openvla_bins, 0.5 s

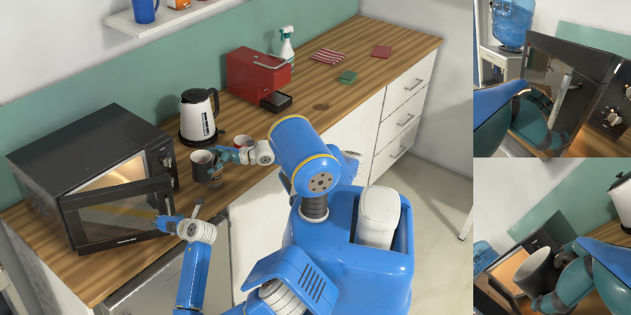R -117 26 1706, -76 53 -37, -63 -47 62, 70, tips 15 5 124, 20 90 125, 4 91 125. L -218 194 1592, -5 -9 100, 100 -6 4, 42, tips 15 -19 124, 21 -75 126, 4 -75 125. Base. Camera 2171, -3 -78 -62

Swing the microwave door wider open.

128 128 128 128 128 128 147 128 128 128 128 128 128 128 128 128 127 126 134 128 128 128 111 128 128 128 128 128 128 128 128 128 128 128 128
